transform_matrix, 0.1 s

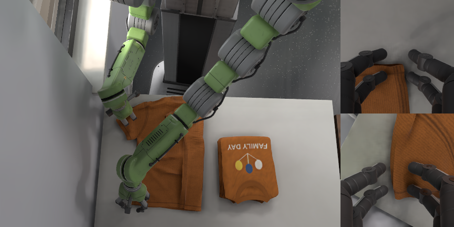R 297 -227 28, 0 0 -100, 68 73 0, 29, tips 19 -22 147, 18 23 147, -18 22 146, -18 -22 147. L 627 -125 30, 45 0 -89, 1 -100 0, 28, tips 19 22 146, 18 -22 147, -18 -22 147, -18 22 147. Base. Camera 562 1 1203, -24 -4 -97, -17 99 0
right matrix: -0.733 0.680 -0.005 0.297 0.680 0.733 0.003 -0.227 0.006 -0.001 -1.000 0.028; gripper: 0.029; thumb: 0.019 -0.022 0.147; index: 0.018 0.023 0.147; middle: -0.018 0.022 0.146; ring: -0.018 -0.022 0.147
left matrix: 0.891 0.007 0.454 0.627 0.006 -1.000 0.004 -0.125 0.454 -0.001 -0.891 0.030; gripper: 0.028; thumb: 0.019 0.022 0.146; index: 0.018 -0.022 0.147; middle: -0.018 -0.022 0.147; ring: -0.018 0.022 0.147
base: 0.000 0.000 0.000

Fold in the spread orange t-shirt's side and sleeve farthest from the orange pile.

right matrix: -0.733 0.680 -0.005 0.297 0.680 0.733 0.003 -0.227 0.006 -0.001 -1.000 0.029; index: 0.018 0.023 0.146; middle: -0.018 0.023 0.146
left matrix: 0.891 0.007 0.453 0.627 0.006 -1.000 0.004 -0.125 0.453 0.000 -0.891 0.027; middle: -0.018 -0.023 0.147; ring: -0.018 0.023 0.147
